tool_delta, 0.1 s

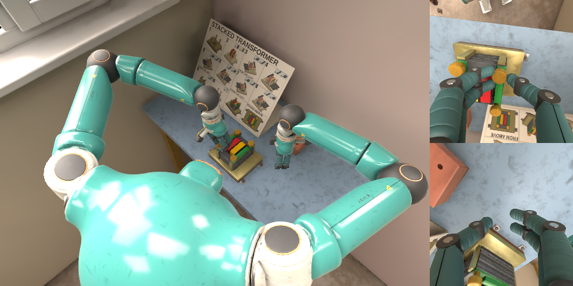R 178 840 464, 0 100 -1, -3 -1 -100, 25, tips 0 -22 145, 12 21 147, -12 20 146. L -30 803 512, 11 99 -1, -71 8 70, 16, tips 0 16 146, 12 -18 147, -12 -17 147. Base. Camera 916, -5 84 54, 100 6 0

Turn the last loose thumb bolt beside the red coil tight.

R500500500t500500500i500500500m500501500 L499500500500500557484t500490495i500512496m500511497 B500500500
